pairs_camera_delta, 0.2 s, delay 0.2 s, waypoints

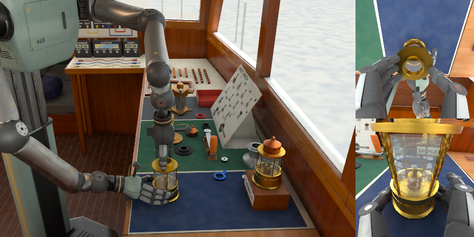R -54 253 1230, 94 14 30, 24 35 -91, 88, tips 0 -54 145, 23 74 147, 0 52 146, -23 49 146. L -49 144 1174, 0 89 46, 0 46 -89, 65, tips 0 39 145, 23 -40 146, 0 -43 146, -23 -37 146. Base. Camera 810, 0 -89 -45

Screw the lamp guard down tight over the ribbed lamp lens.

R: position x=+0 y=+1 z=+0 rotation rx=+0.4 ry=+0.0 rz=+0.8 grip=-14 thumb thumb_x=+0 thumb_y=+21 thumb_z=-1 index index_x=+0 index_y=-1 index_z=+0 middle middle_x=+0 middle_y=-13 middle_z=+0 ring ring_x=+0 ring_y=-17 ring_z=-1 | L: position x=+2 y=+0 z=-1 rotation rx=-0.1 ry=-23.9 rz=-12.3 grip=-1 thumb thumb_x=+0 thumb_y=+1 thumb_z=+0 index index_x=+0 index_y=+1 index_z=+0 middle middle_x=+0 middle_y=+3 middle_z=+0 ring ring_x=+0 ring_y=-1 ring_z=+0 | base forward=+0 left=+0 turn_left=+0.0
